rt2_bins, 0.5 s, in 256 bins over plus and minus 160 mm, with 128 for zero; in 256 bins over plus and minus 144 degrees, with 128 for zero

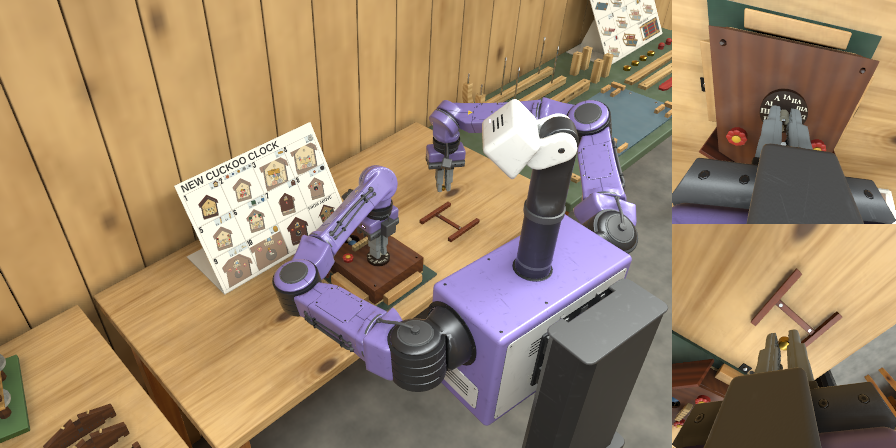R 569 -272 969, 0 0 -100, -51 -86 0, 13. L 493 8 941, 0 0 -100, -12 99 0, 11. Base. Camera -460 726 2031, 65 -41 -64, -57 -82 -5

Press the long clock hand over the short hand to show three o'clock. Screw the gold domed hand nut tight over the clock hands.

0 127 132 128 128 128 128 255 128 128 133 128 128 128 185 128 128 128
